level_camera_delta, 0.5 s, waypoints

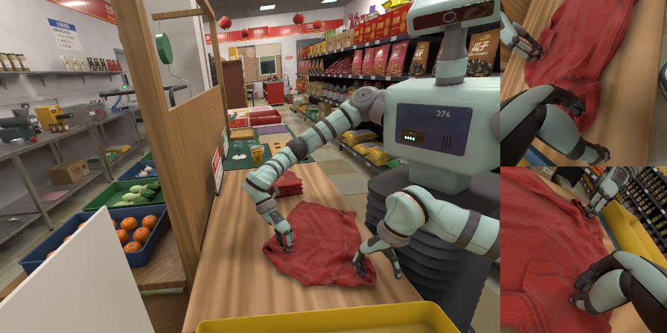R 51 499 575, 0 100 0, 57 -1 -82, 8, tips 13 30 104, 17 50 105, 4 52 105. L 269 488 438, 23 95 -21, 81 -31 -51, 60, tips 12 -3 105, 18 -76 105, 3 -76 105. Base. Camera 1333, -4 37 93, 99 10 0

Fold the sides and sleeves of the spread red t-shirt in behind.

R500502501500500500503t500498500i500501500m500500500 L516500489500500500499t500499500i500500500m500500500 B500500500
